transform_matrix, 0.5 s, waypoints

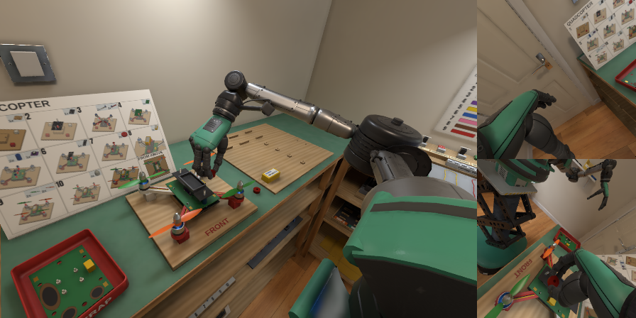R 447 -334 1004, 0 0 -100, -15 99 0, 15, tips 15 31 124, 25 61 125, 6 62 125, -10 43 56, -22 42 51. L 432 286 1086, 1 0 -100, -100 1 -1, 96, tips 15 12 123, 21 -106 124, 4 -106 125, -13 -107 122, -28 -104 102. Base. Head -46 26. Camera 128 -66 1303, 56 -64 -52, -71 -70 10
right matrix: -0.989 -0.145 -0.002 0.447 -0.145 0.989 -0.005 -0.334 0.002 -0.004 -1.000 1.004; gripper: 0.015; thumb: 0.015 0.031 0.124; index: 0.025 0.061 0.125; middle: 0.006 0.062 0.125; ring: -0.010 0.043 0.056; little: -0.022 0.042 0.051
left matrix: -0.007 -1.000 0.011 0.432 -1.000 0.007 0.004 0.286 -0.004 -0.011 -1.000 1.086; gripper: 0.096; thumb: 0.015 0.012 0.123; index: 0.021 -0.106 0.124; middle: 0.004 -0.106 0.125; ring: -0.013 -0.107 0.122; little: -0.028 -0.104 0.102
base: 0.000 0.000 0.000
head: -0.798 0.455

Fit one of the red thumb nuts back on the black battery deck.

right matrix: -0.920 -0.392 -0.006 0.437 -0.392 0.920 0.001 -0.308 0.005 0.003 -1.000 0.995; gripper: 0.000; thumb: 0.017 0.050 0.118; index: 0.022 0.051 0.122; middle: 0.006 0.054 0.121; little: -0.021 0.041 0.051
left matrix: -0.007 -1.000 0.011 0.432 -1.000 0.007 0.003 0.286 -0.003 -0.011 -1.000 1.086
head: -0.796 0.455
